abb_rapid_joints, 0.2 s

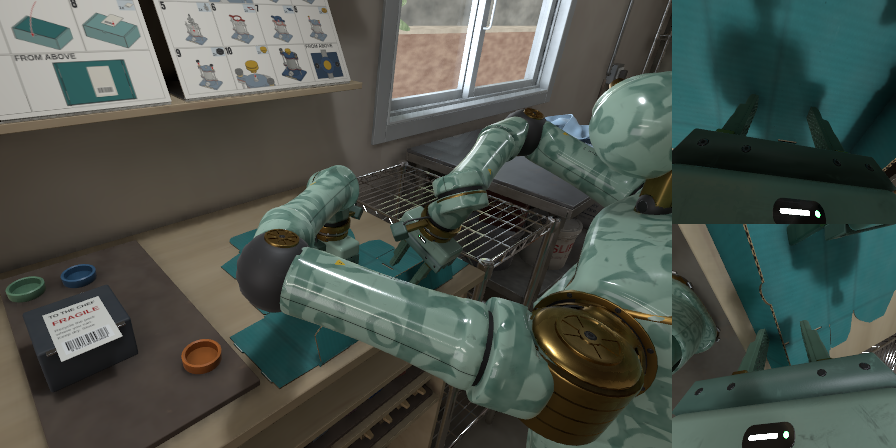R joints 123 4 -96 111 -131 105 -15, 452 47 64, 39 -1 -92, 92 -1 39, 45. L joints 113 33 -98 94 129 -103 2, 556 150 15, 0 0 -100, -100 1 0, 69. Torso joints 193. Base. Camera 56 618 521, 64 -61 -47, -67 -74 5
T_ROB_R: MoveAbsJ [122.8,4.1,-95.7,110.8,-130.6,104.8,-15.1], vmax, fine, tool0;
T_ROB_R: g_MoveTo 44.8;
T_ROB_L: MoveAbsJ [113.3,33.0,-98.3,94.4,128.5,-103.1,2.2], vmax, fine, tool0;
T_ROB_L: g_MoveTo 68.8;
Set_torso [193.0];
Set_base [0.0,0.0,0.0];

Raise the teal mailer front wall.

T_ROB_R: MoveAbsJ [118.4,5.1,-91.2,105.7,-120.9,107.3,-23.0], vmax, fine, tool0;
T_ROB_R: g_MoveTo 36.8;
T_ROB_L: MoveAbsJ [112.4,33.1,-98.4,94.8,127.1,-102.2,2.0], vmax, fine, tool0;
T_ROB_L: g_MoveTo 70.0;
Set_base [0.0,-0.1,0.0];
